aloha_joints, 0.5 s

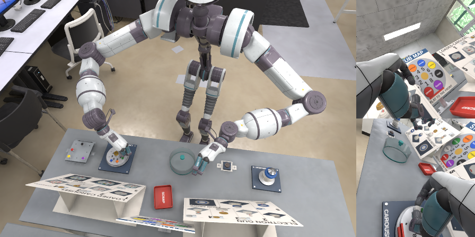R joints 78 51 -72 96 95 -53 -39, 700 -170 51, 2 4 -100, 30 95 4, 3, tips 24 40 133, 27 72 135, 9 56 79. L joints 41 64 -44 125 -28 -40 88, 701 249 174, 76 -13 -64, -63 12 -77, 14, tips 24 -34 133, 26 -83 136, 9 -54 93. Torso joints 513. Camera 1058 344 1104, -53 -26 -81, -42 91 -2
[0.707, 1.115, -0.774, 2.178, -0.486, -0.697, 1.540, 0.12, 0.024, -0.034, 0.133, 0.026, -0.083, 0.136, 0.009, -0.054, 0.093, 1.363, 0.899, -1.248, 1.673, 1.652, -0.926, -0.684, 0.03, 0.024, 0.040, 0.133, 0.027, 0.072, 0.135, 0.009, 0.056, 0.079, 0.513]

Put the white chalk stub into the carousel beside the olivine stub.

[0.707, 1.115, -0.774, 2.178, -0.486, -0.697, 1.540, 0.12, 0.024, -0.033, 0.133, 0.025, -0.083, 0.135, 0.009, -0.054, 0.093, 1.346, 0.892, -1.249, 1.661, 1.647, -0.913, -0.698, 0.00, 0.025, 0.052, 0.128, 0.029, 0.060, 0.129, 0.009, 0.055, 0.080, 0.513]
